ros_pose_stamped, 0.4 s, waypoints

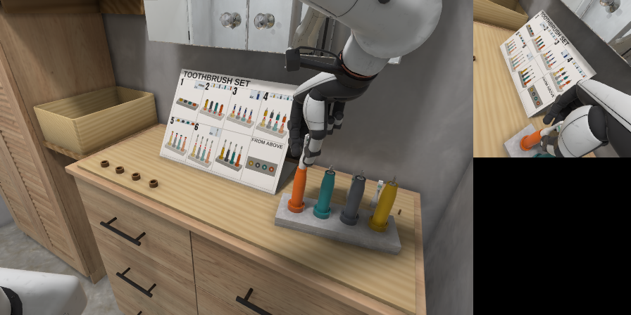R 431 -487 192, -1 1 -100, 97 22 -1, 20, tips 21 46 177, 34 87 178, 9 87 178, -14 58 94, -30 55 84. Camera -77 -392 455, 87 9 -49, 11 -99 2
pose: {position: {x: 0.4309, y: -0.4874, z: 0.1923}, orientation: {x: -0.623, y: -0.782, z: 0.000, w: 0.007}}
gripper: {position: 0.0201}
thumb: {thumb_x: 0.0212, thumb_y: 0.0458, thumb_z: 0.1768}
index: {index_x: 0.0339, index_y: 0.0874, index_z: 0.1781}
middle: {middle_x: 0.0088, middle_y: 0.0872, middle_z: 0.1779}
ring: {ring_x: -0.0140, ring_y: 0.0576, ring_z: 0.0937}
little: {little_x: -0.0298, little_y: 0.0550, little_z: 0.0840}

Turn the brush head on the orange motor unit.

pose: {position: {x: 0.4318, y: -0.4858, z: 0.1933}, orientation: {x: -0.815, y: -0.579, z: 0.001, w: 0.005}}
gripper: {position: 0.0199}
thumb: {thumb_x: 0.0212, thumb_y: 0.0454, thumb_z: 0.1763}
index: {index_x: 0.0340, index_y: 0.0875, index_z: 0.1783}
middle: {middle_x: 0.0088, middle_y: 0.0874, middle_z: 0.1780}
ring: {ring_x: -0.0140, ring_y: 0.0576, ring_z: 0.0939}
little: {little_x: -0.0294, little_y: 0.0552, little_z: 0.0843}
